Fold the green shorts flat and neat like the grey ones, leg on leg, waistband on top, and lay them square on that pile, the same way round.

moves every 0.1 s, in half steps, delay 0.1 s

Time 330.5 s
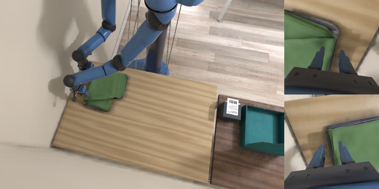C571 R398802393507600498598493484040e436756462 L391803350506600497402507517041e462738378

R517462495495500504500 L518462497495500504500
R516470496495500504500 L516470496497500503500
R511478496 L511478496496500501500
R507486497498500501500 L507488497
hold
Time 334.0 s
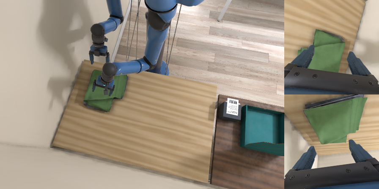C571 R424765390489587453598503483094e448759481 L431765341463590479407466516094e506758391

hold
hold
hold
hold
hold
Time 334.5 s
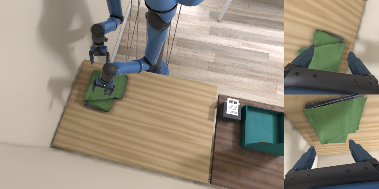C571 R424765390489587453598503483094e448759481 L431765341463590479407466516094e506758391

done
